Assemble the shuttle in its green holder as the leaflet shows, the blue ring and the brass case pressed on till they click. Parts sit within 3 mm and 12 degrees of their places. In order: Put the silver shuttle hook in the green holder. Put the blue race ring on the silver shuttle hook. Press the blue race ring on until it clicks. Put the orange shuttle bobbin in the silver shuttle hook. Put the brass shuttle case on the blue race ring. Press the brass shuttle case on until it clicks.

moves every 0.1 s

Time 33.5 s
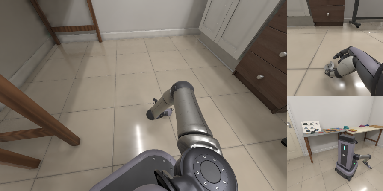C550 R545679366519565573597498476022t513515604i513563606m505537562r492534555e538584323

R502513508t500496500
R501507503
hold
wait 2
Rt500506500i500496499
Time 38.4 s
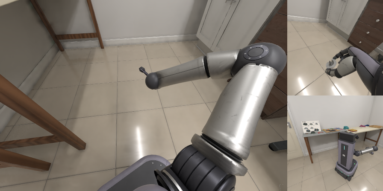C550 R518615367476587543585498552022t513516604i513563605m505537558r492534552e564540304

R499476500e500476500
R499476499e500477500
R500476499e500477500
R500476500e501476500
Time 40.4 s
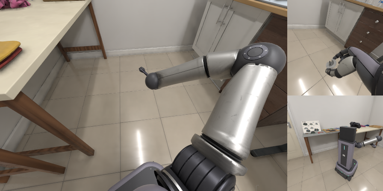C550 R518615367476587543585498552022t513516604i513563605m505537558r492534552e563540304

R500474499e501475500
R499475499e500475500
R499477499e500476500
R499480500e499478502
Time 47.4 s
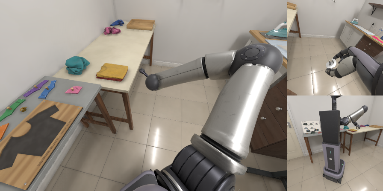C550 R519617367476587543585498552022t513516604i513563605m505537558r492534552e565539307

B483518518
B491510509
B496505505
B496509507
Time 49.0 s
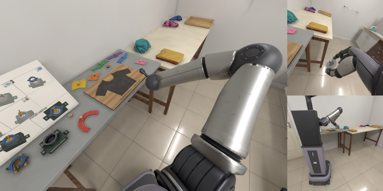C550 R519617367476587543585498552022t513516604i513563605m505537558r492534552e566539306

B486534525
B490525518
B495514510
B498506505
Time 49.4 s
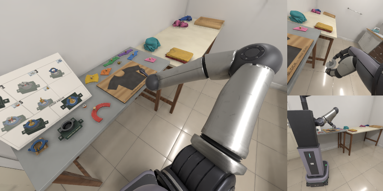C550 R519617367476587543585498552022t513516604i513563605m505537558r492534552e564539305

B500508506
B500519513
B500531521
B500542528
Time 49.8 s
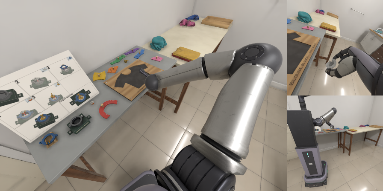C550 R517617367476587543585498552022t513516604i513563605m505537558r492534552e565539304

B500550534
B499557539
B499562543
B499565545
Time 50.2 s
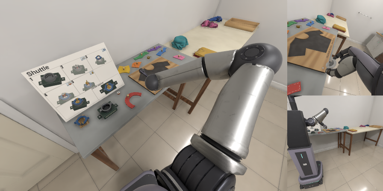C550 R518617367476587543585498552022t513516604i513563605m505537558r492534552e567539305

B498565545
B498563544
B499560542
B499555538
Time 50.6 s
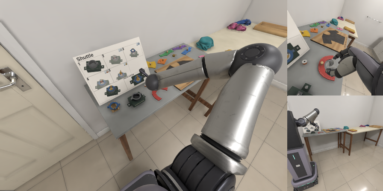C550 R518617367476587543585498552022t513516604i513563605m505537558r492534552e567539305

B499547532
B500538526
B500527519
B500516512
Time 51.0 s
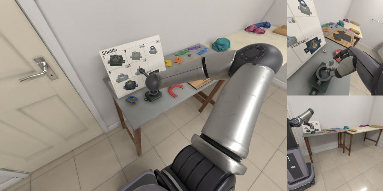C550 R519617367476587543585498552022t513516604i513563605m505537558r492534552e565539305

hold
hold
R501506501 B500500500
R499512501499500499500
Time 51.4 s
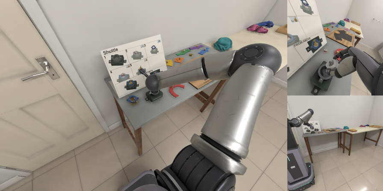C550 R518619367476587542585498552022t513516604i513563605m505537558r492534552e562540304

R497518501
R498520502499499498500
R500518501
R501513500
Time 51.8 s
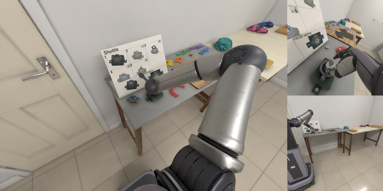C550 R518625368477588541585497553022t513516604i513563605m505537558r492534552e559542308

hold
R499502499
R499500499499500500500
hold
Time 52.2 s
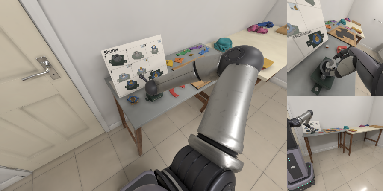C550 R518627368477588541585497553022t513516604i513563605m505537558r492534552e559543309

hold
R499500499
R498501499
R498504499500500499500
R498506499
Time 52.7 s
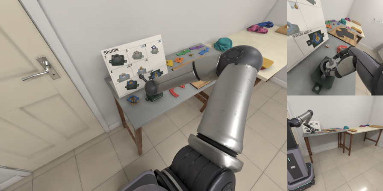C550 R518627368477589540585497553022t513516604i513563605m505537558r492534552e558543309

R499506499
R500506499
hold
hold
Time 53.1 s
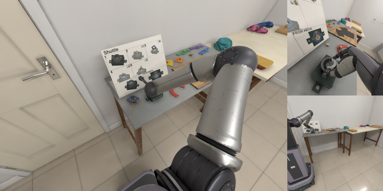C550 R518630368478589540585497553022t513516604i513563605m505537558r492534552e557544310

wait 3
R499500499
hold
hold
R499500499t500503500
Rt500501500i500499500
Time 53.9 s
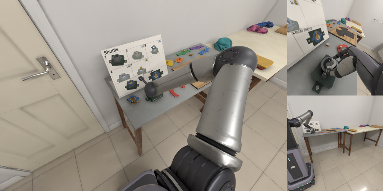C550 R518630368478589540585497553022t513516604i513563605m505537558r492534552e557544310

Rt500499500i500501500
Rt500497500i500502500
Ri500502500
hold
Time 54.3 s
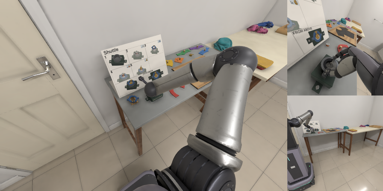C550 R518630368478589540585497553024t514515604i513566606m505537558r492534552e557544310

Rt499497500
hold
R499499499t499496500
R499495499
R499492499t499496500
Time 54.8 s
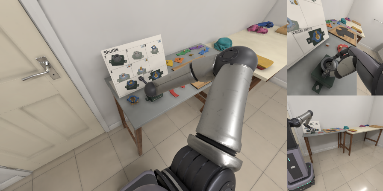C550 R518629368478589540585497553026t513513604i513566606m505537558r492534552e557544310

R499492499
Rt500499500m500500501r500500501
Rt500501501m500500503r500500502
Rr500500503
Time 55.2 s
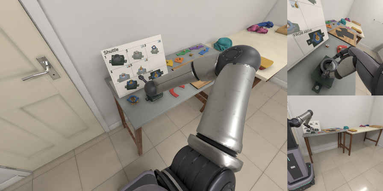C550 R518628368478589540585497553028t513511604i513566606m505537559r492534552e558543309

Rm500500503
Rt500496500i500505500r500500502
R497496499501496501500t500488500i500513500
R494493499502492501500t500487500i500513500
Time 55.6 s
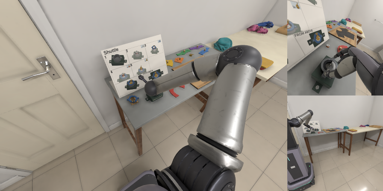C550 R517627367476589540583497555039t513505605i513575606m505537562r492534555e558543309

R490493498503484502500
R487496498503477502500
R483499497503470504500e527508488
R479501497504464505500e530514488
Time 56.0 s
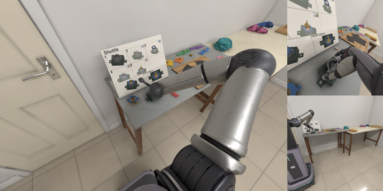C550 R512626367462586534563498577048t513498605i513580606m505537562r492534555e564543306

R476504497503461506500e528517489
R476506497503460506500
R476507498502460507500
R475507499501460507500
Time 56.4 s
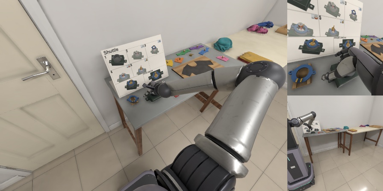C550 R502628366443581513519498598048t513498605i513580606m505537562r492534555e573549303

R475508500500460507500
R474509500500460507500
R476510500499462507500
R479510499498466506500
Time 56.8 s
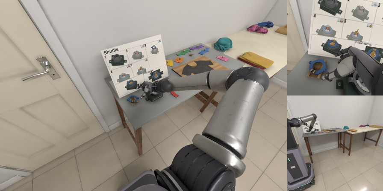C550 R493631364438576482471498596048t513498605i513580606m505537562r492534555e572556306

R483510499498473505500
R487509499498481504500
R492505499499489503500
hold
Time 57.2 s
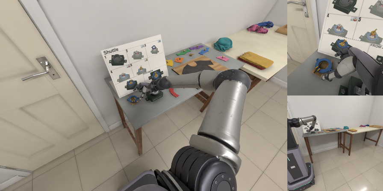C550 R489634364440573467450498587048t513498605i513580606m505537562r492534555e568562311

hold
hold
hold
R494505497t500503500i500497500
R488510494500500499500t500518501i500482501m500500499r500500499
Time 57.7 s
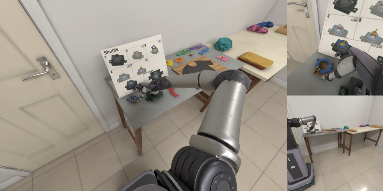C550 R489635364440573467450498586047t513499605i513579606m505537562r492534555e567563312

R484513492t500504500i500496500m500500501r500499500
R484512491500501499500t501519499i501481499m500500498r500500499
R488511493t500493499i500509499m500500501r500500501
R493508495
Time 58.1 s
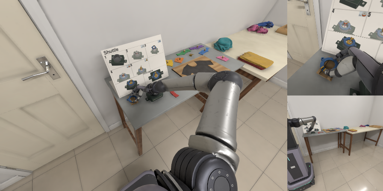C550 R484639361441573467450499587027t514512605i513565606m505537561r492534555e565565314

R497507498t498487499i499515499m500500501
R498505499t496488499
Rt496493499i500501500
R499499499t499499500i500499500
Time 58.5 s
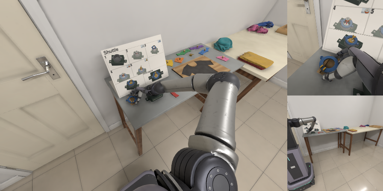C550 R483641361441573467450499587048t512498604i512579605m505537562r492534556e565566314

Rt500502500
Rt501503500
hold
R499499498500499500500t500505500i500495500
R497498497501498501500t500506500
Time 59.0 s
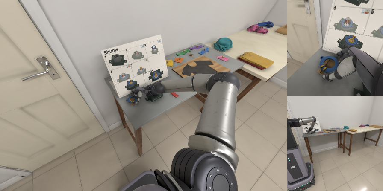C550 R483641360441573467450499586042t512502604i513575605m505537562r492534556e565567314

R496498496i500495500
Rt500505500i500495500
R498499498t500504500i500495500
Rt500500501i500499500
Rt501504500i501495500m500500499r500500499
